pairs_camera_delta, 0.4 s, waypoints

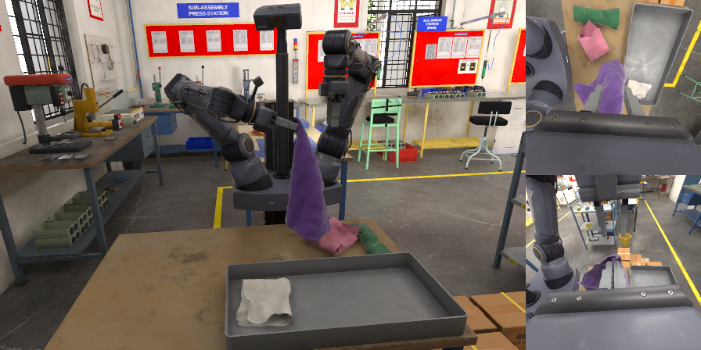R 90 -147 1012, 92 25 30, 22 30 -93, 2. L 211 -162 1030, 0 95 32, 9 32 -94, 40. Base. Camera 665, -3 -95 -32

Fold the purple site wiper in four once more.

R: position x=-13 y=-10 z=+2 rotation rx=-2.2 ry=-1.9 rz=+11.3 grip=-2 | L: position x=+30 y=+1 z=+4 rotation rx=-1.1 ry=-3.5 rz=+10.6 | base forward=+0 left=+0 turn_left=+0.0
